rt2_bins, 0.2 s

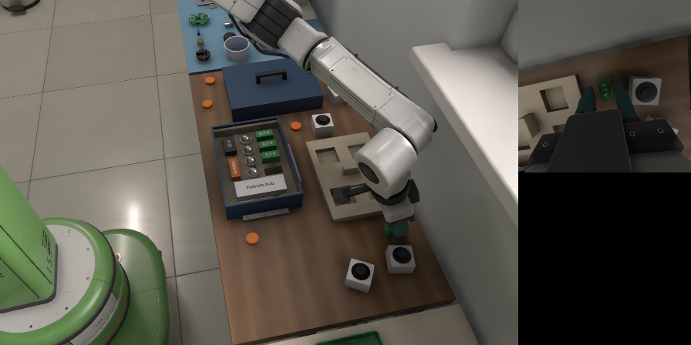R 773 -258 48, 32 -2 -95, -8 -100 -1, 34. Base. Camera 404 -672 832, 13 61 -78, 97 -24 -2

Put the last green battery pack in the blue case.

0 128 128 120 129 137 128 163 128 128 128
